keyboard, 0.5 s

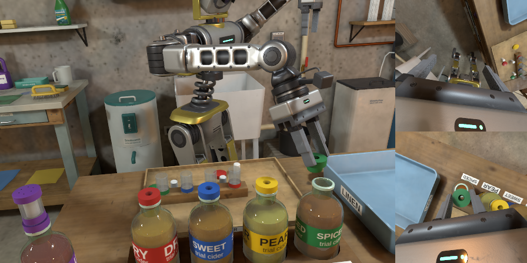R 216 281 525, 32 88 -36, -76 0 -65, 39. L 404 103 1157, 0 100 0, -57 0 -82, 110. Base. Camera 529, -2 38 92, 100 5 0

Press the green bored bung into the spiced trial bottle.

R> d14 f9 s12 e1 x15
